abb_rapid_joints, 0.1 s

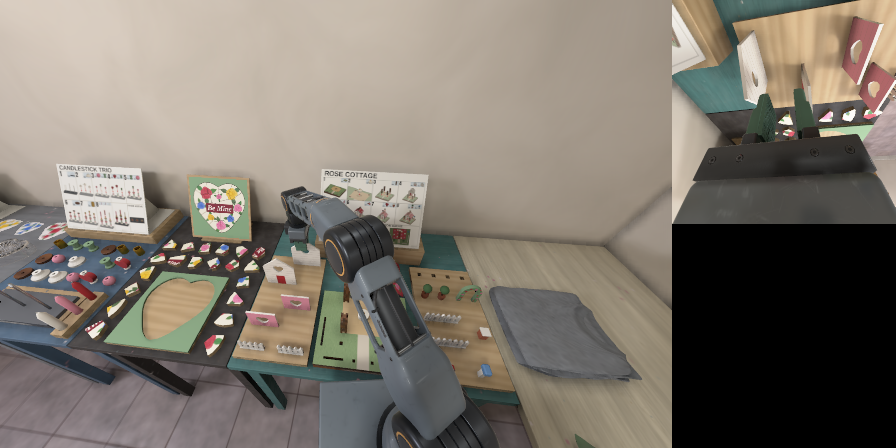R joints -27 48 65 0 67 123, 577 262 190, 0 -1 -100, -100 9 0, 26. Torso joints 550. Base. Camera 25 164 766, 75 -3 -66, -4 -100 0
MoveAbsJ [-26.9,48.0,65.0,-0.4,67.4,122.5], vmax, fine, tool0;
g_MoveTo 25.6;
Set_torso [550.0];
Set_base [0.0,0.0,0.0];

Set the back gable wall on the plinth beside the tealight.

MoveAbsJ [-27.3,50.5,60.4,-0.2,68.9,126.3], vmax, fine, tool0;
